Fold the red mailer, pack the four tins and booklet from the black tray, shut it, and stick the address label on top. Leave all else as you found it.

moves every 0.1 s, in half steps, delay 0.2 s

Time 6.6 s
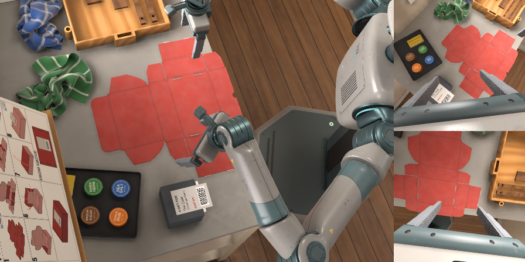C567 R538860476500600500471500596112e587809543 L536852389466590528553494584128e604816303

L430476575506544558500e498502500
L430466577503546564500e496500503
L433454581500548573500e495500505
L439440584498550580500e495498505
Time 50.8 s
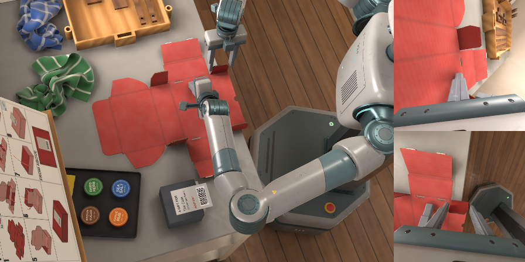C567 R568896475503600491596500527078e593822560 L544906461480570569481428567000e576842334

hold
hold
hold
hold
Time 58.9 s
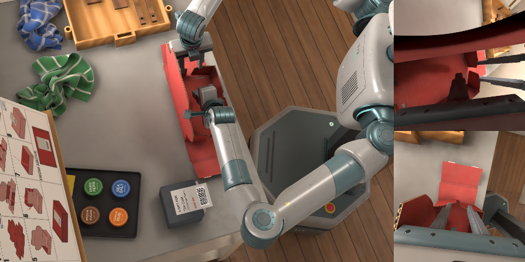C567 R541892469506600503596493528039e584820538 L547892443481575563478434572000e586829319

R496524499452500490500e522562567 L537466376468502489500
R500524500470500489500 L539482372468500489500
L542494365467500487500e556476450
R500524498 L543500361468500489500e559478451
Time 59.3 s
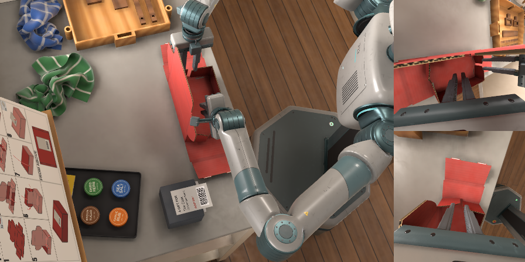C567 R540893468504598479596502528030e588827550 L553884424484585551476447581013e595821310

L541508363468500489500
L542516367472500491500
L539528372478500492500
L537542376
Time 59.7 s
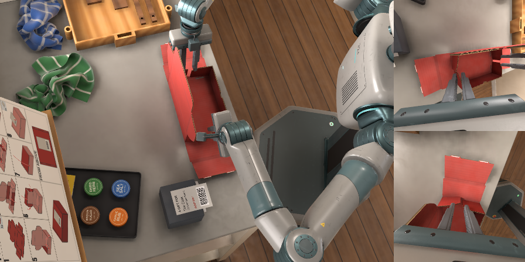C567 R540893468506597476596501528030e588827551 L560884402489593536473463589013e605819301

L535556384
L531570399498500500487
L524588427500500500500e565540462
L515600455e539534477
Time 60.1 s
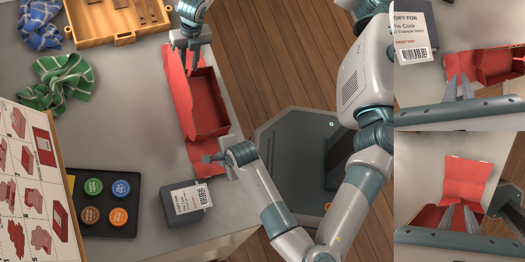C567 R540893468506597476596501528030e588827551 L565891383492595529472469591013e619825291

L507580481e513522492
Le500512500
hold
hold
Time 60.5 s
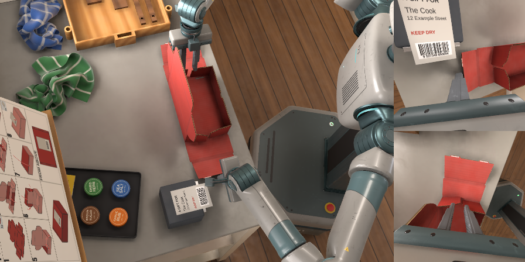C567 R540893468506597476596501528030e588827551 L568905375492595530472469591000e624830288

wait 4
L498500502
hold
hold
L492500510509504503500
R500524500502500498503 L485500519515506505500
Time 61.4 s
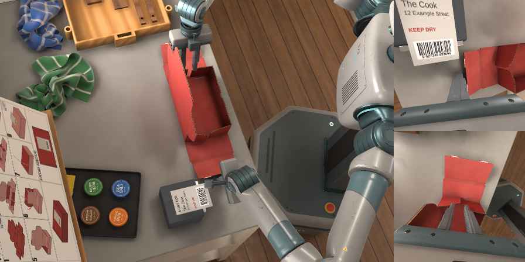C567 R540893468506597476596501528030e588827551 L568906375491595529472469591000e624830288

L484494527521504506500
R498526498502500498505 L487486531521502506500
L488474537517502505500
R500526498 L487466543509502503500
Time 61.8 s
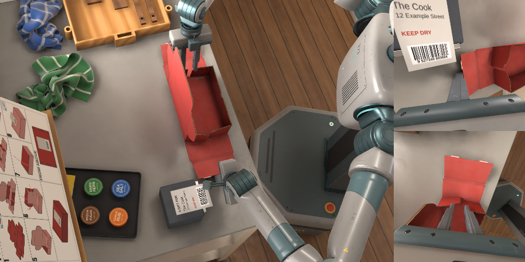C567 R540892468506597477596501528034e588827551 L566906378490592538475460588000e626831288

L483452556494500499500
L480442560479500494500
L478430563468500491500e385436573
L477426565466500492514e380422590
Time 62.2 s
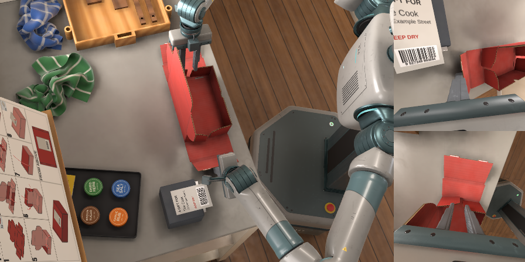C567 R540893468506597477596501528033e588827551 L563899385490592538476460588000e619828291

L474430572470500493513
L471442580479500496528
L472466582
L473492578494500499523
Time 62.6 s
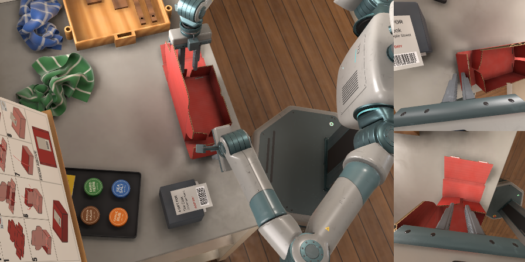C567 R539892468505597477596501528035e588826551 L560888396494597523474477594027e601817305

L479520567
L485538551498500500514
L487540543496500499500
L490534536491500497500e458498552
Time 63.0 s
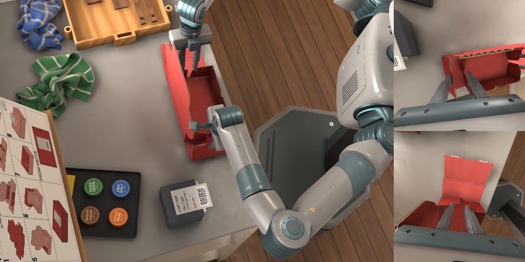C567 R540892468506597476596501528034e588827551 L556889407495598519474480594064e591815316

L493522528491500497500
hold
hold
L500500502500500500496
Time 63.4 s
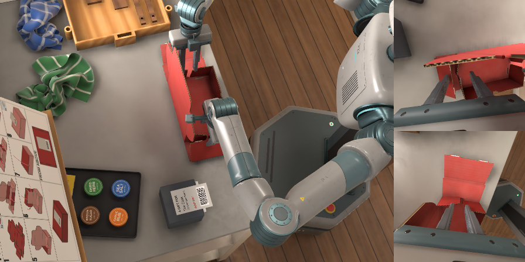C567 R540892468506597476596501528034e588827551 L555894412496599515474485595064e585814323

hold
hold
hold
hold
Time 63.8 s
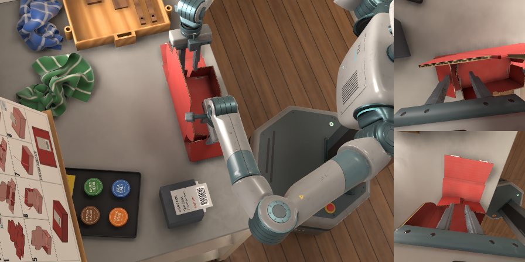C567 R540892468506597476596501528034e588827551 L555893412496599515474485595061e585814323

hold
L498494488513500504500
L498490474523500506500
L502494455536500510500
L509504444541500511504
R500526500 L512516441541500511500
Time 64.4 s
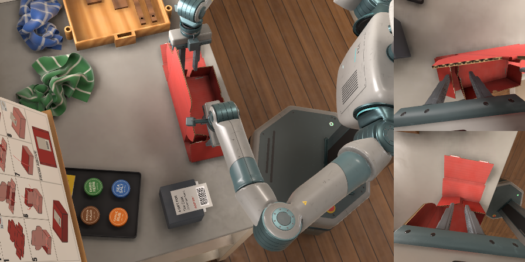C567 R540893468506597476596501528034e588827551 L555892409493597524475475593060e591817314

L513524447530500509495
L510532466496500499500
L506534487461500488497e441474555
L498524511449500485500
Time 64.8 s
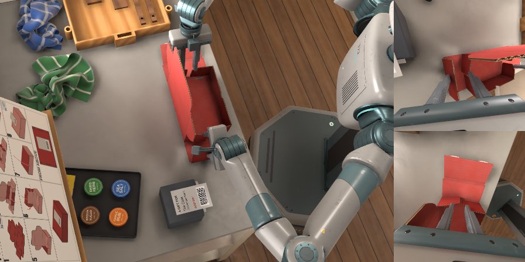C567 R540893468506597477596501528034e588827551 L557896399490592538476461589055e606826300

L492512524456500489513
L493502519475500494500
L496500511487500498500
hold
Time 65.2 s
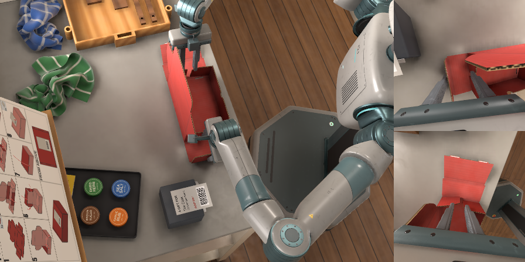C567 R540893468506597476596501528034e588827550 L556899401495598517474482595069e593819313

hold
hold
hold
hold
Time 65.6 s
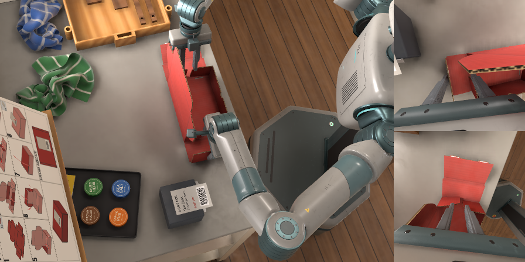C567 R540893468506597477596501528034e588827551 L556899402496599515474484595069e591819314

hold
L499494504487500496500
L497488507470500491496
L496480513451500486500
L495474519438500482489
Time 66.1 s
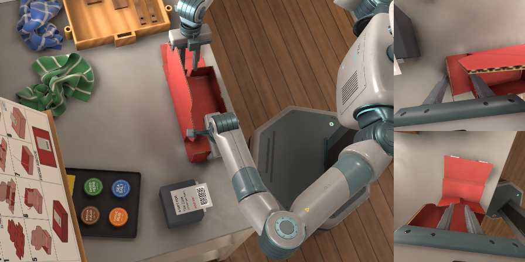C567 R540893468506597477596501528034e588827551 L556898402497599510474490596065e589817318

L492468526438502484500
L492464534451502488490e438450645
L489464542481500497500
L488466549509500505500
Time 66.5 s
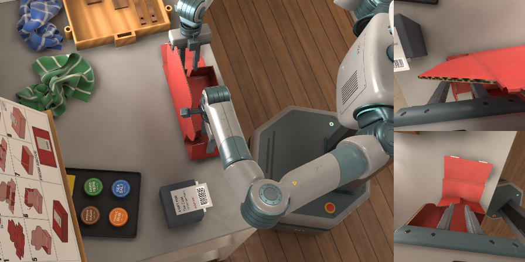C567 R540893468506597477596501528034e588827551 L555894405506598482474519595044e576809341

L488474549526500508500
L489482544528500507508
L491490532519500505500
hold
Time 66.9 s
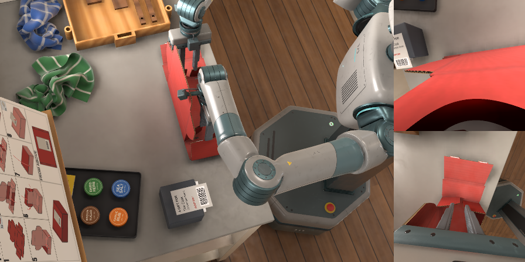C567 R540893468506597477596501528034e588827551 L553889412504599484474517595044e576806343

hold
hold
hold
hold
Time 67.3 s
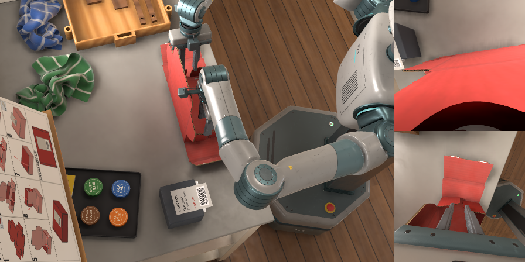C567 R540893468506597476596501528034e588827551 L553888415503599490474511596052e576807343

hold
hold
L500500498
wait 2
L503502471504502526500
L507502444509502549477
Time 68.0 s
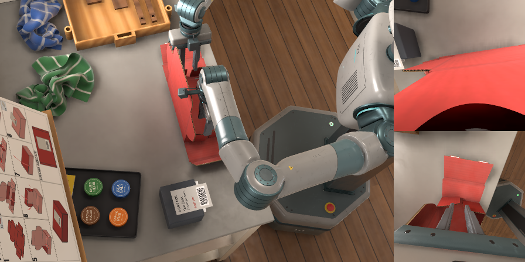C567 R540893468506597476596501528034e588827551 L553888415503599490474510596052e576807342

L512512429505504564500
L513522433498504561460
L507544460495502543500e512516474
L500556490
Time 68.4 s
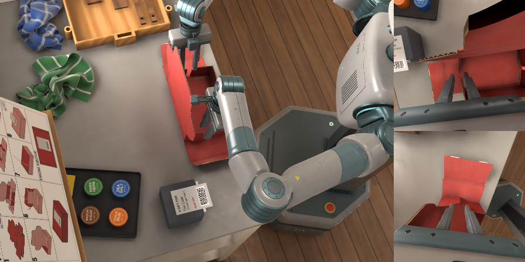C567 R540893468506597477596501528034e588827551 L554889407478597492474501596015e583807329

L491548530
L482530562
L474510573
L467502567
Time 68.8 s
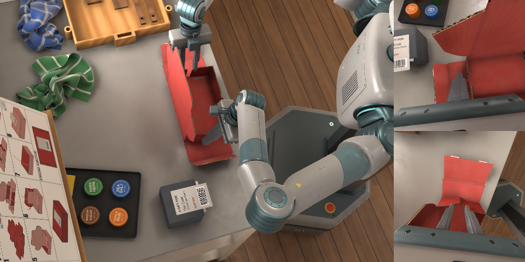C567 R540893468506597477596501528034e588827551 L553897406464593491474499597000e580810333

L456500548
L449500533
L449500521
L451500512
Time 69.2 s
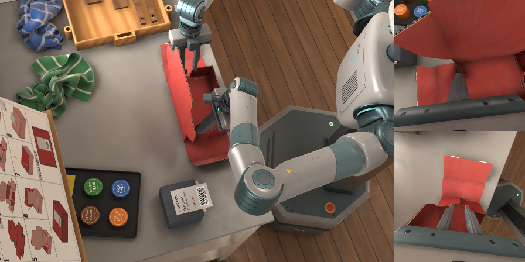C567 R540893468506597476596501528034e588827551 L548898416464593490474500596000e575810342

L462500505
L474500500
L484500499
L496498499
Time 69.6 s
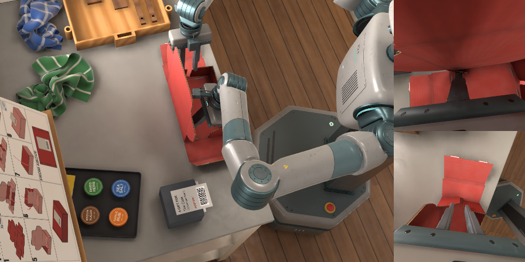C567 R540893468506597476596501528034e588827551 L540898418464593491474500597000e574811344

L512488500
L530474499e508476497
L547456490
L555442476502500500500
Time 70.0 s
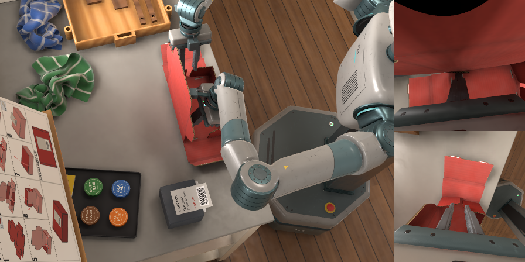C567 R540893468506597476596501528034e588827551 L540897418464593491474500597000e574810343

L560446449516504489500
L560456423532508476513
L560472400545510468500
L558482390553510468511
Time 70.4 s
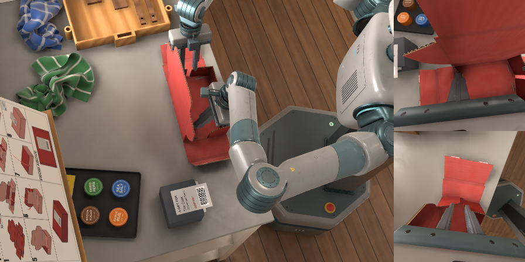C567 R540893468506597476596501528034e588827551 L549889413466594495475496597003e582806331

L554496387556508472500
L548508392557506478508
L534528417548504484500
L522546450535502490503e594558433
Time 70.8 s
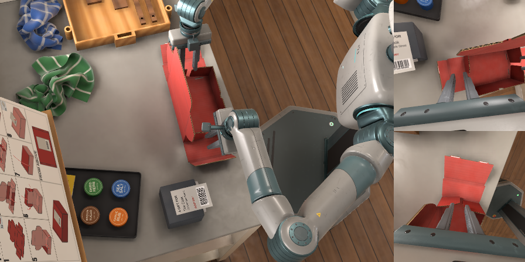C567 R540893468506597477596501528034e588827551 L558886396483596524478473594033e607819300

L506564489519500495500e534536476
L497574517e490522504
L496560523
L497536517
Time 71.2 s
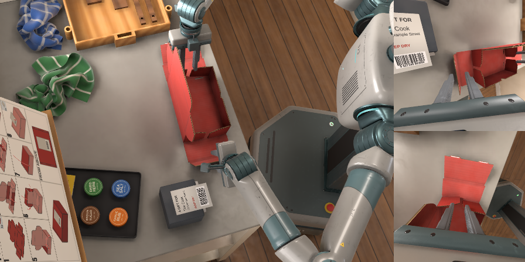C567 R540893468506597477596501528034e588827551 L562894388488590542477457587035e618827292

hold
hold
hold
hold
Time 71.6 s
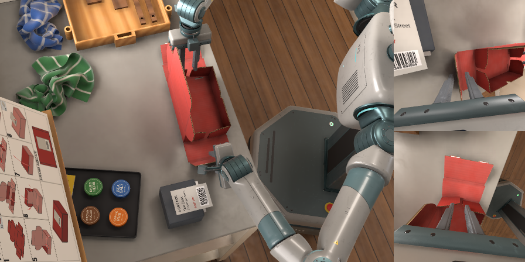C567 R540893468506597477596501528034e588826551 L561900390488590542476456587035e616828293

hold
hold
L498498502
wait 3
L498500500502502500500
L496500499502502500486
L495500497
L495500497500502500476
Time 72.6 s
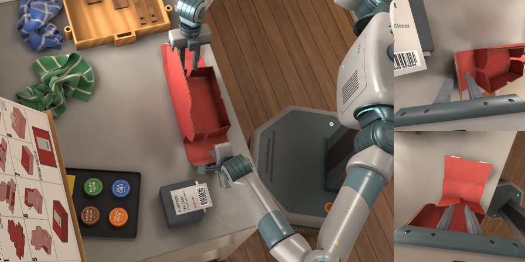C567 R540893468506597477596501528034e588826551 L561900390489590543477456587035e616828293

hold
hold
hold
L499500504496500499500
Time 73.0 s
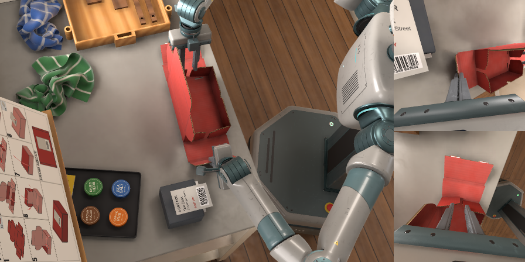C567 R540893468506597477596501528034e588826551 L560900390489590543477456587002e616828293

L498498511472500493500
L495494519443500486500
L492492526421500479500
L491488530413502477500
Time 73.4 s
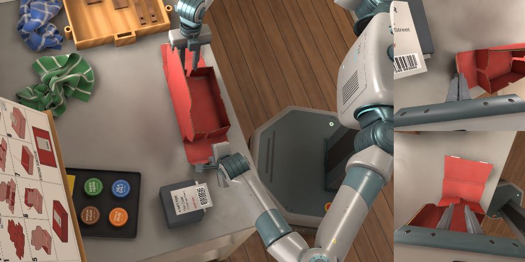C567 R540893468506597477596501528034e588826551 L560900391492595531476468591002e608825298

L491482532415502478500
L493476530419502479500
L493468530434500483500e407446677
L493462530451500488500
